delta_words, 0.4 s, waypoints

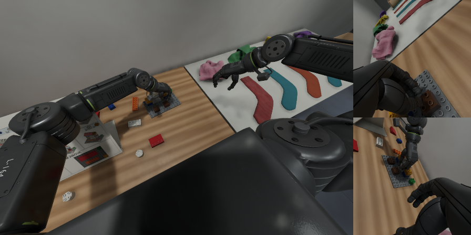R 197 368 371, 0 100 0, -91 0 41, 44, tips 13 11 104, 20 68 105, 5 68 105, -8 34 55, -18 33 50. L -60 495 404, 0 100 0, -85 0 -53, 3, tips 13 -32 104, 20 -48 105, 6 -48 105, -8 -34 56, -18 -33 50. Base. Camera 560, 0 86 50, 100 0 0

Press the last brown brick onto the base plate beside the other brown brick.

R right 0 close 1t500500500i500499500m500501500r500500500l499500499 L right 3 down 16 near 3 open 1t500500500i500500500m500500500r500500500l500500500 B500500500
